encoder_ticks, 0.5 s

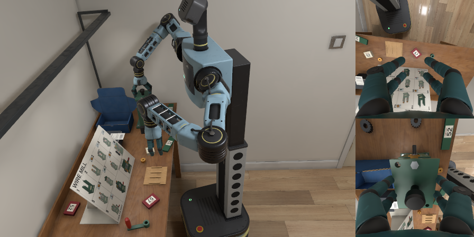R joints 6 103 -38 120 86 -55 -138, 330 -422 1031, 1 1 -100, -96 28 -1, 77, tips 19 -46 131, 19 47 131, -19 47 132, -19 -46 132. L joints 60 74 -62 139 -96 95 143, 330 235 1141, -1 0 -100, 16 99 0, 37, tips 19 27 131, 19 -26 131, -19 -26 131, -19 26 131. Torso joints 889. Base. Camera 362 1070 1897, -13 -79 -59, -97 22 -8
2118,3221,1614,3411,3028,1418,481,77,19,-46,131,19,47,131,-19,47,132,-19,-46,132,2727,2884,1341,3625,951,3134,3680,37,19,27,131,19,-26,131,-19,-26,131,-19,26,131,889,0,0,2048

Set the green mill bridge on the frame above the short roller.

2107,3200,1613,3403,3000,1420,491,62,19,-13,126,19,-5,117,-19,-4,118,-19,5,117,2726,2887,1341,3626,950,3133,3679,37,19,27,131,19,-26,131,-19,-27,132,-19,26,131,889,0,0,2048
